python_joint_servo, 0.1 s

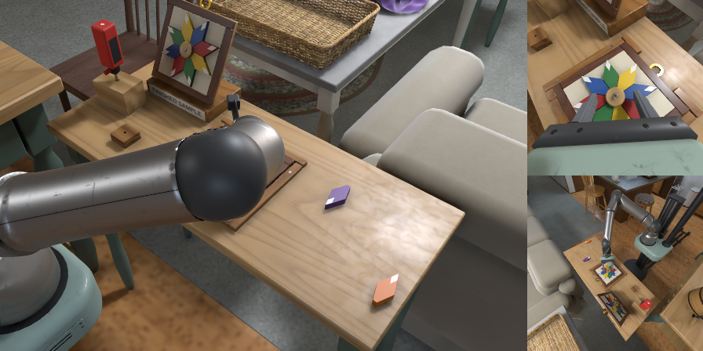R joints 65 64 60 119 -45 18 -45, 528 -16 50, 32 53 -78, 86 -52 0, 66. Torso joints 525. Base. Camera -35 -566 809, 54 44 -72, 63 -78 0
arm.servo_j([1.141, 1.116, 1.051, 2.077, -0.780, 0.321, -0.782])
arm.gripper.move(0.066)
torso.move(0.525)
base.move(0.000, 0.000, 0.000)

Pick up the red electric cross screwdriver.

arm.servo_j([1.141, 1.115, 1.051, 2.078, -0.780, 0.320, -0.781])
arm.gripper.move(0.074)
